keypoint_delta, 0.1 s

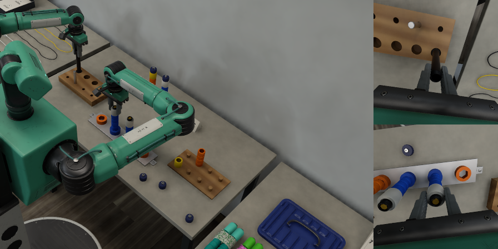R -155 1329 1375, -1 100 0, -80 -1 61, 33. L -377 1333 1750, 1 100 0, -75 0 66, 19. Base. Camera 1477, 8 71 70, 99 -12 0

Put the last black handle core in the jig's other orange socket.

R500501500506500491492500506 L500492501504500495495500503 B500500500
